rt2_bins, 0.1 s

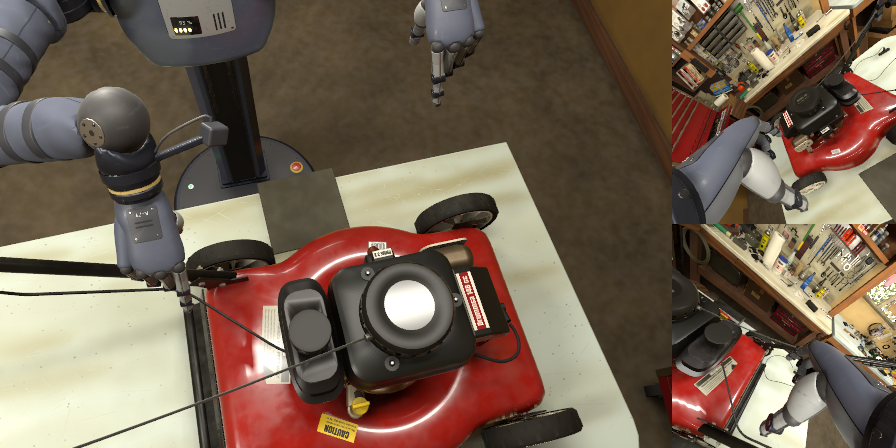R 606 -78 510, 0 0 -100, 100 0 0, 69, tips 15 -10 123, 16 103 124, 6 44 75, -10 40 67, -22 39 61. L 408 316 588, 0 -1 -100, -100 0 0, 68, tips 15 10 124, 16 -102 124, 6 -44 74, -10 -40 66, -22 -39 59. Camera 867 45 1183, -38 13 -92, 23 97 4

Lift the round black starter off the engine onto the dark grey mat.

0 133 140 128 132 126 130 92 128 128 128 128 126 128 128 128 128 128 128 128 128 128 128 142 129 127 120 128 130 107 128 130 128 128 125 128 128 128 128 128 128 128 128 128 128
